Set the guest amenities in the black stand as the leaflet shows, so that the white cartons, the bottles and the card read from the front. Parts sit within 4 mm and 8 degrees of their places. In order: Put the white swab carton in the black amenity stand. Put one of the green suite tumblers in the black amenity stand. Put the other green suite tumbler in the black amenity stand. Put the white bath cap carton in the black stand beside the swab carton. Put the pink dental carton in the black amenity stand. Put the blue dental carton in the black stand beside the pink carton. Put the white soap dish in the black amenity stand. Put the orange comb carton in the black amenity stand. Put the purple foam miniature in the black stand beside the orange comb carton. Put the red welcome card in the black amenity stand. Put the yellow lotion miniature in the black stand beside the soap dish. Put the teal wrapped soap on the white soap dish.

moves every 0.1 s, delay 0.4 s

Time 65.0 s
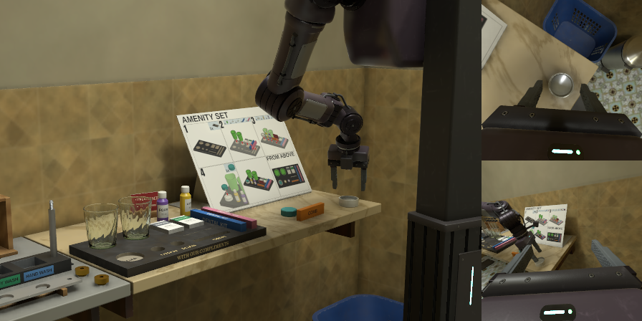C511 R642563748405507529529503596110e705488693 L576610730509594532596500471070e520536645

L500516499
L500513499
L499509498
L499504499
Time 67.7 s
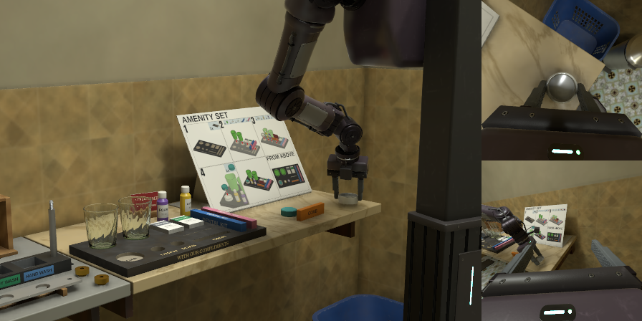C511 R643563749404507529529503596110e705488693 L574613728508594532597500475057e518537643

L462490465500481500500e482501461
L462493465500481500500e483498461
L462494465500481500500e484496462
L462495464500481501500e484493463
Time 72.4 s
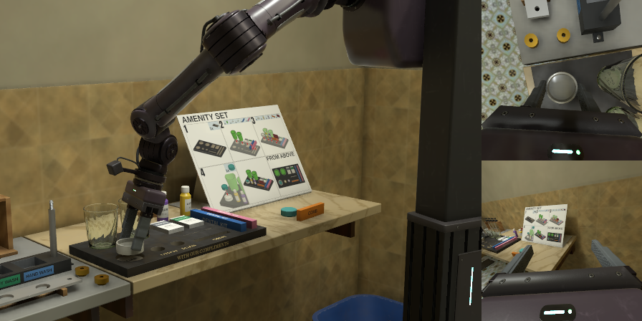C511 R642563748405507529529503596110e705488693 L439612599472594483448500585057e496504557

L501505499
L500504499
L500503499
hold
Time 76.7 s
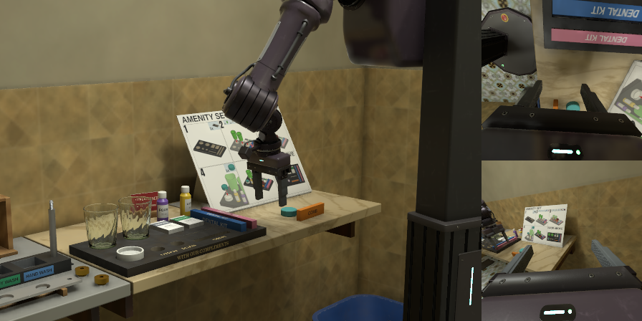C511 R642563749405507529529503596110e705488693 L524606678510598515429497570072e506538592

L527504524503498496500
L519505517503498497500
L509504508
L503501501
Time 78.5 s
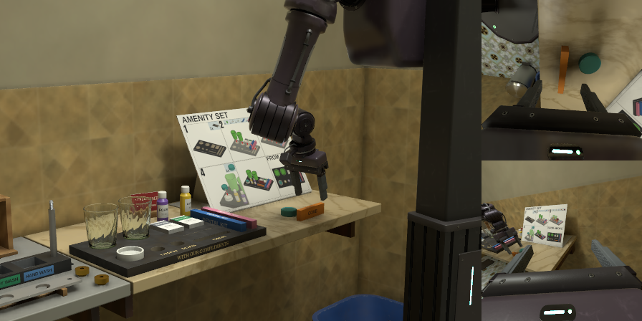C511 R642563748405507529529503596110e705488693 L546608698519595523424500565065e515543606

hold
hold
hold
L499499498
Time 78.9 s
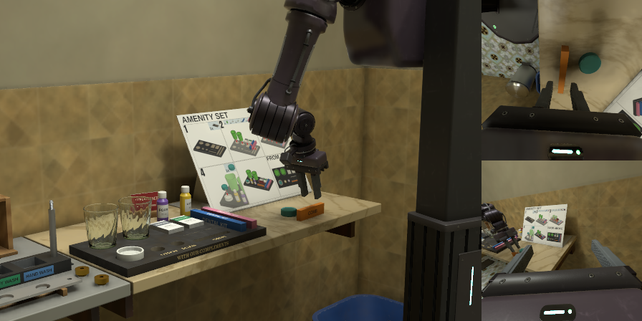C511 R642563748405507529529503596110e705488693 L546608698519595523424500565030e515543606

hold
hold
hold
L500500499
L500504499
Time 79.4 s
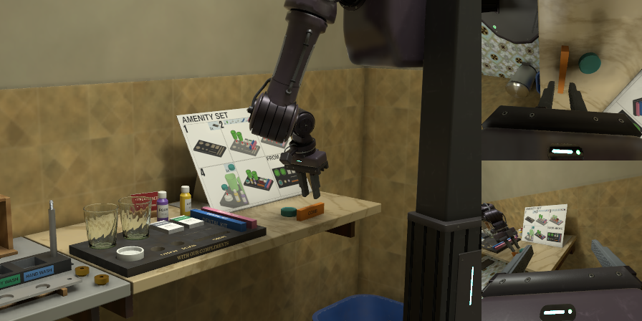C511 R642563748405507529529503596110e705488693 L546608698519595523424500565026e515543606

L500510500
L499515499
L499517499
L499516499
L499513499
L499507499
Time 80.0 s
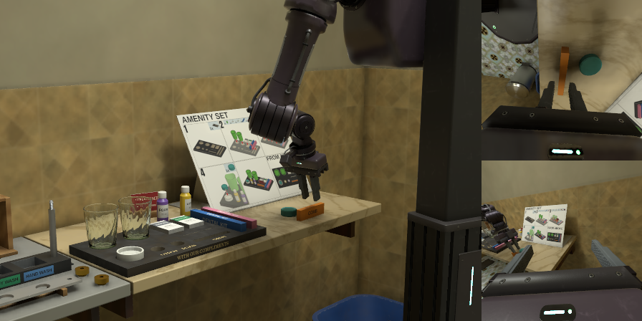C511 R642563748405507529529503596110e705488693 L546612698519596523424500565026e515543606

hold
L500500499
hold
hold
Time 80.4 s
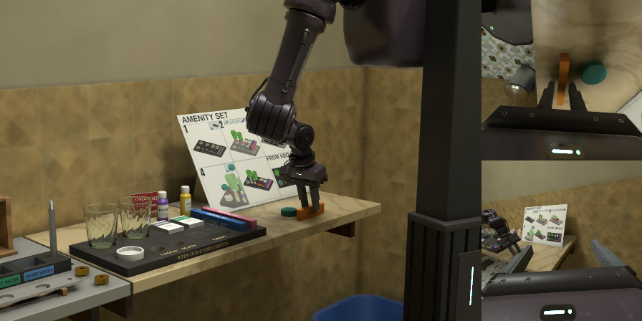C511 R642563748405507529529503596110e705488693 L545618698519596523424500565026e514543606

L499499499500500500497
hold
hold
hold
L500500499501500500497
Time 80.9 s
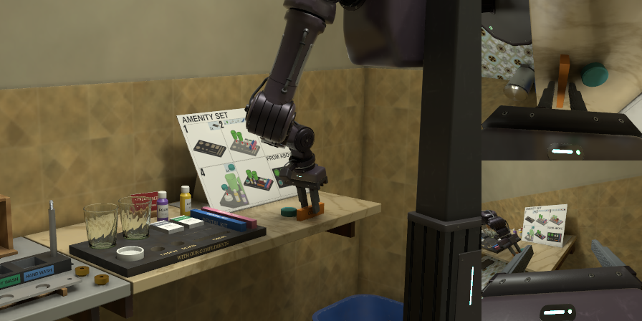C511 R642563748405507529529503596110e705488693 L545618698519596523424500565026e514543606

hold
L500499498500500500497
hold
L500499499500500499497
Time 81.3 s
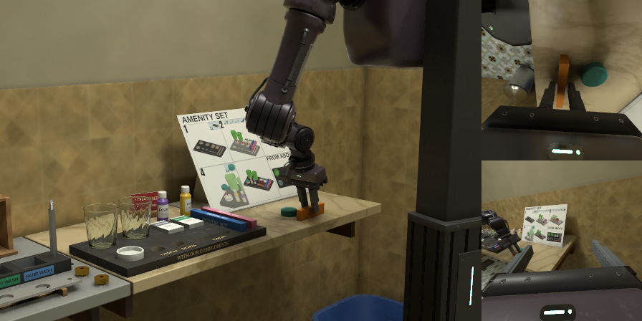C511 R642563748405507529529503596110e705488693 L545618698519595523424499565020e514543606

hold
L500500499500500500497
hold
hold
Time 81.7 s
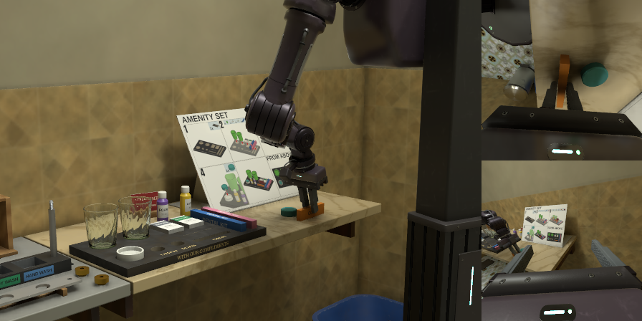C511 R642563748405507529529503596110e705488693 L545618698520595523424500565014e514543606

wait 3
L498493497
L495486494
L487483487
L478483478500501500500
L469484469
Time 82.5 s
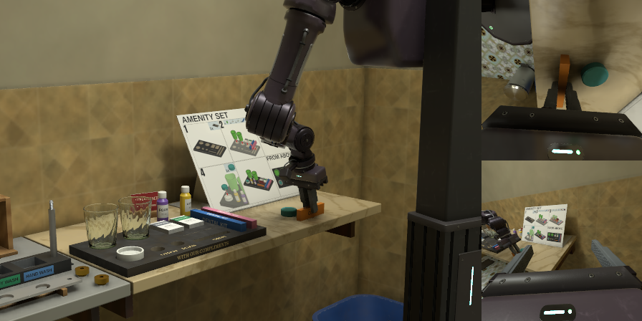C511 R642563748405507529529503596110e705488693 L545617698520595523424500565013e514543605

L464486465
L462487463500501500500e484484469
L462488462
L462489462500501500500
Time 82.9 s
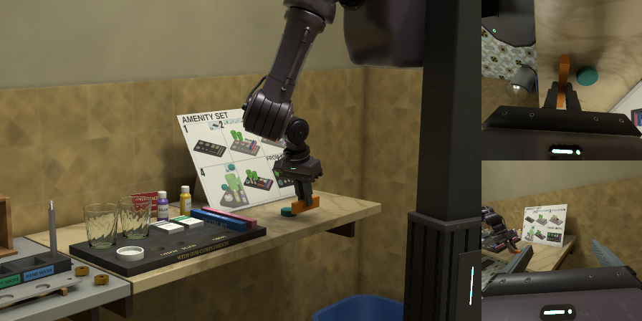C511 R642563749404507529529503596110e705488693 L539611691519595523425500566013e510540597

L462490463500501500500
L461491462500502499500
L461492462
L461494462500501500500e490471473
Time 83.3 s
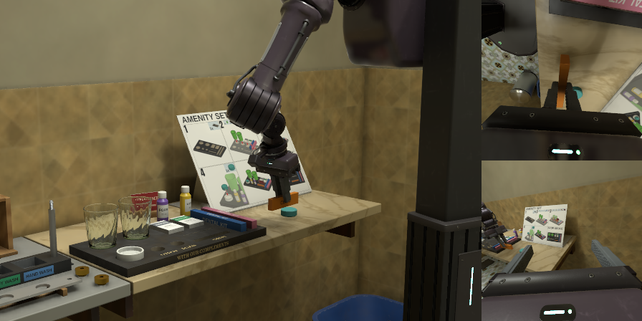C511 R642563748404507529529503596110e705488693 L522605675520595523425499567013e502531582

L461496462e494472476
L461499462500501500500e495473479
L462503463e497477483
L467511467500501500500e500486489
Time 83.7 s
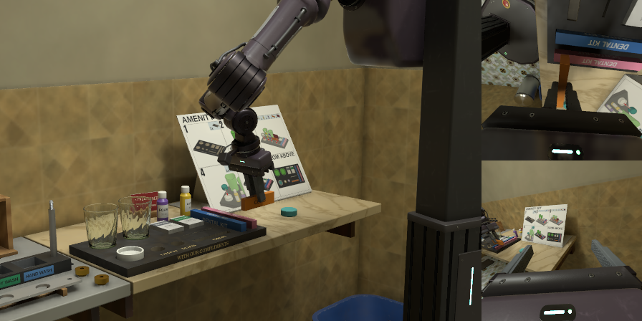C511 R642563748404507529529503596110e705488693 L505601659521595522427500568013e495517569

L472517473
L482520482
L492519491
L498511497
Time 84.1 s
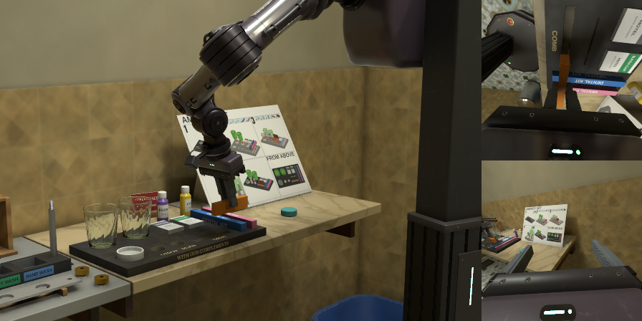C511 R642563748405507529529503596110e705488693 L488602643521595522428500569013e494508562

L500503499
hold
hold
hold
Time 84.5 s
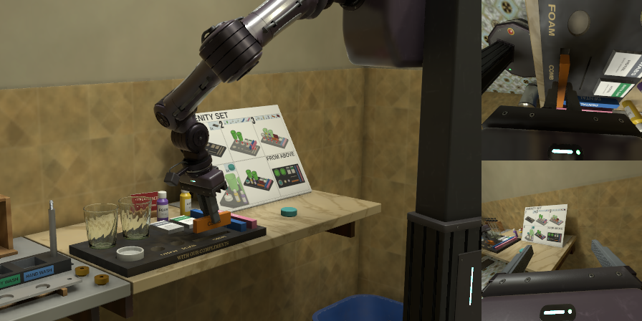C511 R642563748405507529529503596110e705488693 L481610637521595522428500570013e494509562

L500503499
L500506499
L500507499500501501500
L500508499
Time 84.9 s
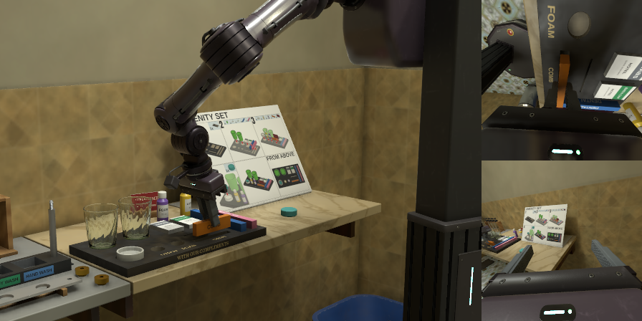C511 R642563748405507529529503596110e705488693 L482610637521595522428500570013e494509562

L501508499500500500500
L500506499
L500506499
L499505499
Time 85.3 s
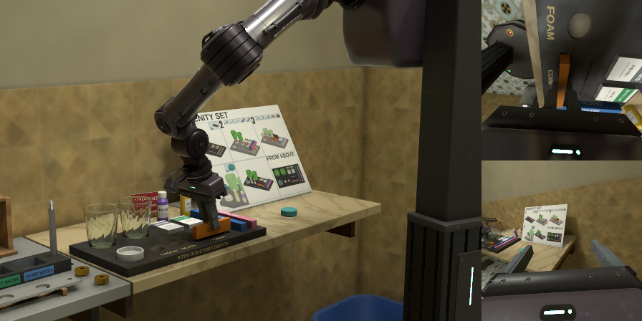C511 R642563748405507529529503596110e705488693 L481613637521595522429499570013e495510563

L499504498
hold
hold
hold
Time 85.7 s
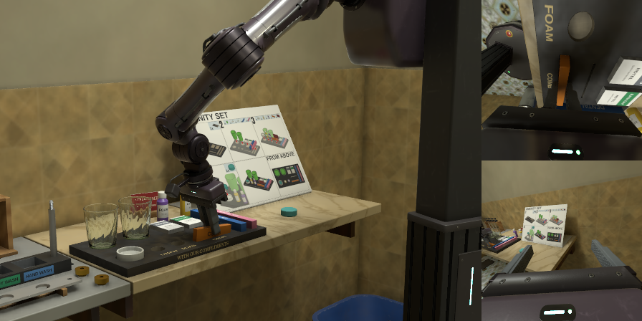C511 R642563748405507529529503596110e705488693 L482615637521595522429500570014e495512564

L500499499
L501497499
L501497500
hold
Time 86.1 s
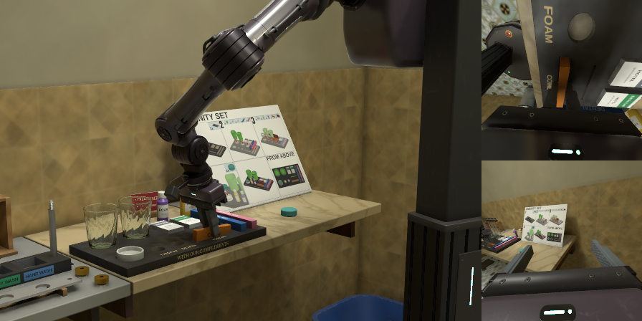C511 R642563748405507529529503596110e705488693 L482616637521595522429500570014e495512564

L500501499502500499500
L500502499503500497500
L500502499503500496500
L500502499503500497500
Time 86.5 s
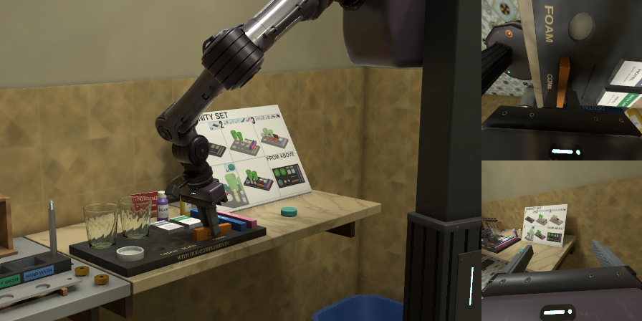C511 R642563748405507529529503596110e705488693 L482615637521595522428500570013e495512564

hold
hold
hold
hold
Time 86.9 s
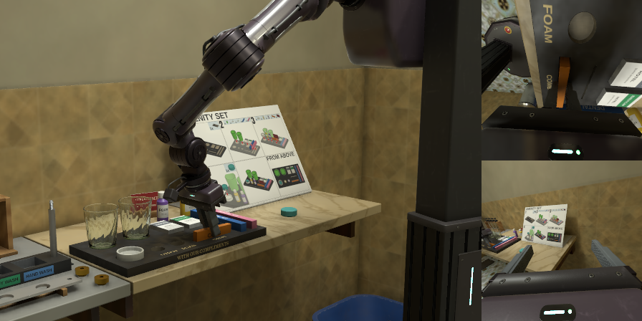C511 R642563748405507529529503596110e705488693 L482616637525593526429500570013e495512564

hold
L500501499
hold
hold
L500501499500500499515
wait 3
L499501500501499501500
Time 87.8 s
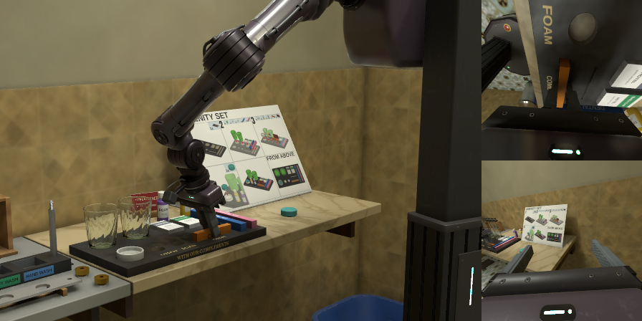C511 R642563748405507529529503596110e705488693 L482616637526593526428500570013e495512564

hold
hold
hold
hold
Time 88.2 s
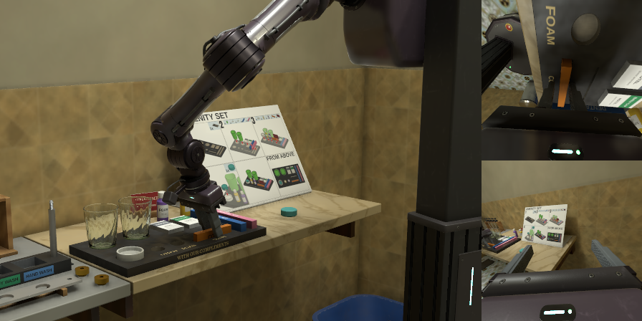C511 R642563748404507529529503596110e705488693 L482616636526593526428500570028e495512564

L500492499500500500526
L499483500500499500500
L494477508499493500500
L487475516497485500500
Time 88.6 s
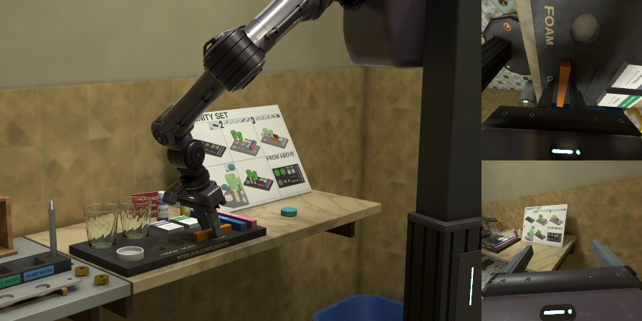C511 R642563748405507529529503596110e705488693 L482616636525593527428500569028e495512564

L480477525495478501500
L475481531495473502500
L473483534496471502500
L473485534497471501500
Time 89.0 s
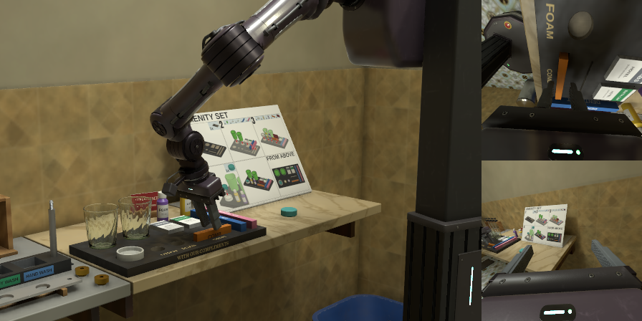C511 R642563748405507529529503596110e705488693 L479607640522594527421501561041e494510563

L473487533498471501500
L472487533499470501500
L473488533500470501500
L474489533501471502500
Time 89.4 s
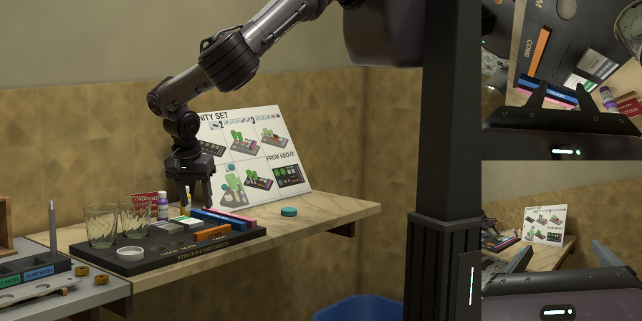C511 R642563748405507529529503596110e705488693 L469601653510596527404502528054e492515571

L475491531502472502500
L477493528503474501500
L482498522503480501500
L487502516502486501500
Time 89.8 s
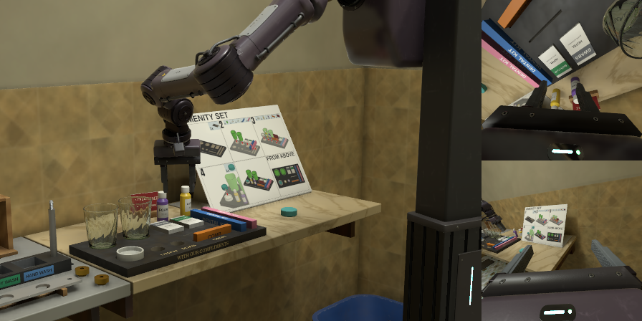C511 R642563748405507529529503596110e705488693 L457595668496596527401501483054e490522583

L493503507501492501500
hold
hold
L500499499
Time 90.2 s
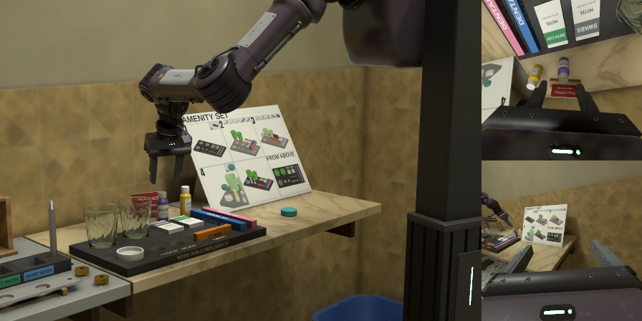C511 R642563748405507529529503596110e705488693 L447594680485595527413500450054e490526593

L500501500500500500488
L500508500500501500500
L500516499
L500522498
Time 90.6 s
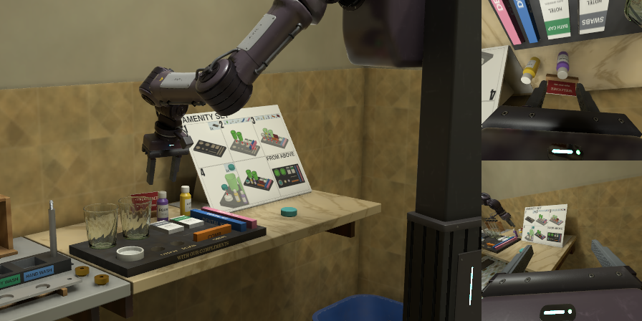C511 R642563748405507529529503596110e705488693 L446594681483595527416500446054e490527593

L500524499
L500523499
L500521499500500500500
L501516499
